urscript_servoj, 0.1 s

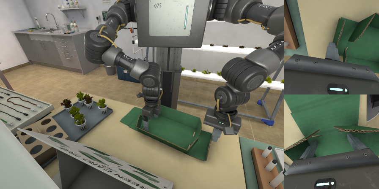R joints 76 4 -115 94 -65 -16 109, 417 -52 15, 0 -1 -100, -94 34 0, 98. L joints 84 27 -113 92 -64 -6 -46, 517 223 70, 0 0 -100, -35 -94 0, 0. Torso joints 822. Base. Camera 926 27 533, -81 -20 -55, -21 98 -4
servoj([1.3211, 0.0771, -2.0099, 1.6407, -1.1343, -0.2761, 1.9080]) # right
rq_move(28) # right
servoj([1.4678, 0.4669, -1.9795, 1.5986, -1.1206, -0.1075, -0.7962]) # left
rq_move(255) # left
set_torso([0.822])
set_base([0.000, 0.000, 0.0000])

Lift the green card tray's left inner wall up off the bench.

servoj([1.3069, 0.0743, -2.0190, 1.6185, -1.1188, -0.2807, 1.8873]) # right
rq_move(27) # right
servoj([1.4981, 0.4389, -1.9533, 1.6484, -1.1669, -0.0976, -0.7215]) # left
set_torso([0.821])
set_base([0.000, 0.000, 0.0003])
